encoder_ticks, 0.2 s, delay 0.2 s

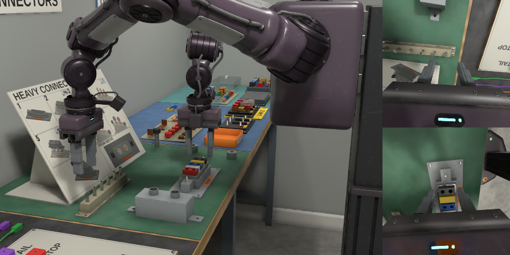R joints 113 18 -116 124 -63 8 -77, 336 -42 72, -1 0 -100, -100 0 1, 47. L joints 121 39 -131 95 -68 21 -39, 520 252 117, 0 0 -100, 0 100 0, 47. Torso joints 739. Base. Camera 11 1108 464, 28 -92 -26, -96 -29 0
3331,2254,725,3459,1335,2138,1171,47,3420,2497,560,3130,1277,2289,1610,47,739,0,0,2048

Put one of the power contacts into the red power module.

3412,2421,682,3519,1312,2178,1054,47,3349,2508,588,3118,1289,2237,1604,21,739,0,0,2048
